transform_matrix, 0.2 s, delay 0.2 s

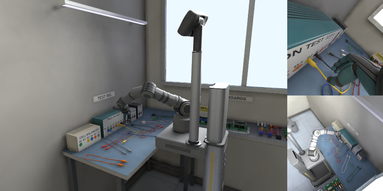R 540 -13 83, 10 7 -99, 0 -100 -7, 20, tips 13 23 105, 17 56 106, 3 56 105. Base. Camera -322 1138 625, 50 -84 -22, -86 -51 -2
matrix: 0.994 0.002 0.105 0.540 -0.006 -0.997 0.074 -0.013 0.105 -0.074 -0.992 0.083; gripper: 0.020; thumb: 0.013 0.023 0.105; index: 0.017 0.056 0.106; middle: 0.003 0.056 0.105
base: 0.000 0.000 0.000

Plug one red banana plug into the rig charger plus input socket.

matrix: 0.991 0.087 0.097 0.539 0.080 -0.993 0.082 0.005 0.103 -0.073 -0.992 0.094; gripper: 0.019; middle: 0.003 0.055 0.106
